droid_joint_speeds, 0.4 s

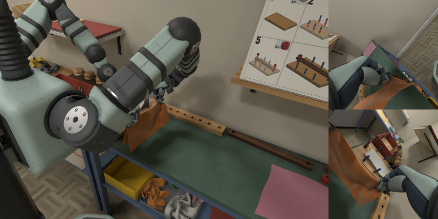R joints 128 18 18 93 -16 -37 -83, 507 -99 163, 1 1 -100, 0 100 1, 0, tips 12 35 106, 18 45 106, 2 41 105, -11 38 102. L joints 126 6 57 123 14 -1 -63, 313 -98 167, -1 0 -100, 0 100 0, 0, tips 13 -33 105, 19 -41 105, 4 -40 106, -11 -39 102. Torso joints 723. Base. Camera -155 -554 694, 68 44 -58, 55 -83 2

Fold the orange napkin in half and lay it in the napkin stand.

[-0.02, -0.09, 0.13, -0.26, 0.02, -0.18, 0.16, 0.99, 0.000, 0.000, 0.000, 0.000, 0.000, 0.000, 0.000, 0.000, 0.000, 0.000, 0.000, 0.000, 0.10, 0.21, 0.01, 0.00, 0.05, -0.22, -0.07, 1.00, 0.000, 0.000, 0.000, 0.000, 0.000, 0.000, 0.000, 0.000, 0.000, 0.000, 0.000, 0.000, -0.002, 0.000, 0.000, 0.000]
